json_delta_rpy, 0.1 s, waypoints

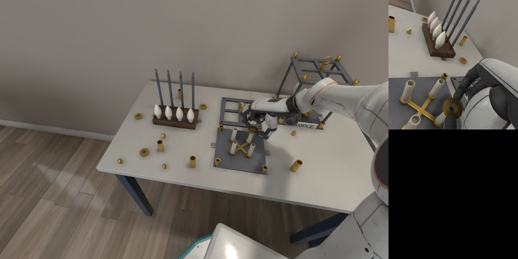R 555 184 916, -9 8 -99, 40 92 3, 20, tips 24 38 155, 24 94 156, 9 64 89, -14 61 80, -31 59 73. Base. Head 27 49. Camera 11 191 1487, 58 29 -76, 45 -89 0

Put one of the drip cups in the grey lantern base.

{"arm": {"position": {"x": -0.4, "y": -0.3, "z": -11.0}, "rotation": {"roll": -0.3, "pitch": -0.2, "yaw": -0.3}, "grip": 0.04, "thumb": {"thumb_x": 0.9, "thumb_y": 7.6, "thumb_z": -2.2}, "index": {"index_x": 1.0, "index_y": -6.9, "index_z": -2.4}, "middle": {"middle_x": 0.0, "middle_y": 0.1, "middle_z": 0.0}, "ring": {"ring_x": -0.2, "ring_y": 0.4, "ring_z": -0.4}, "little": {"little_x": 0.6, "little_y": -0.1, "little_z": 0.1}}}
